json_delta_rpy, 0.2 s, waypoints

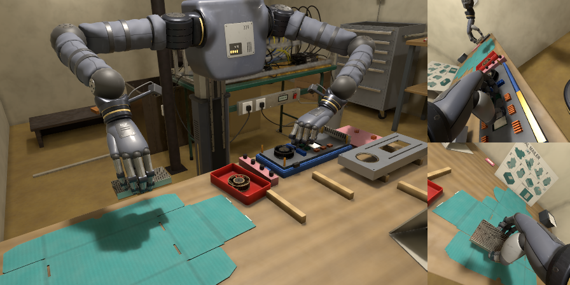R 467 -525 107, 0 1 -100, 100 -3 0, 52, tips 15 12 125, 21 79 125, 4 79 125, -12 79 121, -28 75 109. L 451 -9 28, -1 -21 -98, 2 98 -21, 7, tips 17 -31 106, 18 -63 108, 6 -44 74, -10 -40 66, -21 -39 59. Base. Camera 1061 -686 468, -78 46 -43, 53 85 -4

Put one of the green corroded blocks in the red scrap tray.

{"right": {"position": {"x": 0.3, "y": 0.4, "z": 0.4}, "rotation": {"roll": -0.5, "pitch": 0.1, "yaw": 0.3}, "grip": 0.39, "thumb": {"thumb_x": 0.8, "thumb_y": 39.0, "thumb_z": -10.0}, "index": {"index_x": 0.2, "index_y": -21.6, "index_z": -4.9}, "middle": {"middle_x": 0.5, "middle_y": -12.5, "middle_z": -3.0}, "ring": {"ring_x": 0.0, "ring_y": -5.6, "ring_z": -0.7}, "little": {"little_x": 0.1, "little_y": -0.2, "little_z": 0.0}}, "left": {"position": {"x": -0.2, "y": 0.5, "z": -0.3}, "rotation": {"roll": -0.1, "pitch": -0.5, "yaw": -0.6}, "grip": 0.00, "thumb": {"thumb_x": 0.0, "thumb_y": -5.0, "thumb_z": 0.0}, "index": {"index_x": 0.0, "index_y": 5.0, "index_z": 0.0}, "middle": {"middle_x": 0.0, "middle_y": 0.9, "middle_z": -0.8}, "ring": {"ring_x": 0.0, "ring_y": 0.0, "ring_z": 0.1}, "little": {"little_x": 0.3, "little_y": 0.0, "little_z": -1.0}}}
